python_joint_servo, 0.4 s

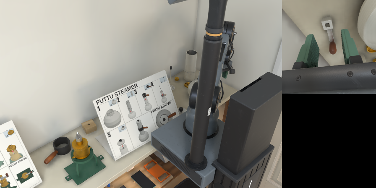R joints 62 48 86 0 46 -51, 303 -461 100, 0 1 -100, 20 98 1, 42. Torso joints 573. Base. Camera -506 782 1040, 63 -50 -60, -63 -77 -2
arm.servo_j([1.086, 0.841, 1.509, 0.002, 0.799, -0.885])
arm.gripper.move(0.042)
torso.move(0.573)
base.move(0.000, 0.000, 0.000)

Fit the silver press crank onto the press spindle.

arm.servo_j([1.095, 0.927, 1.463, 0.006, 0.752, -0.909])
